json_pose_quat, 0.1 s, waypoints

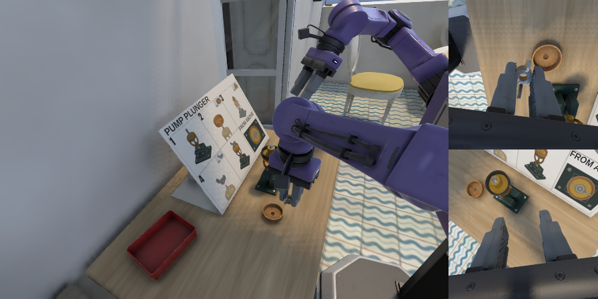R 449 -135 262, 44 36 -82, 58 -81 -5, 40. L 440 138 122, 0 0 -100, 94 -35 0, 20. Base. Camera 433 511 547, 32 -73 -60, -94 -32 -10
{"right": {"position": [0.449, -0.135, 0.262], "rotation": [0.113, -0.911, -0.285, -0.276], "gripper": 0.040}, "left": {"position": [0.440, 0.138, 0.122], "rotation": [0.001, 0.821, 0.571, -0.001], "gripper": 0.020}, "base": [0.000, 0.000, 0.000]}

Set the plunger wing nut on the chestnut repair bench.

{"right": {"position": [0.494, -0.040, 0.222], "rotation": [0.075, -0.938, -0.258, -0.219]}, "left": {"position": [0.410, 0.200, 0.046], "rotation": [0.000, 0.927, 0.375, 0.002], "gripper": 0.000}}
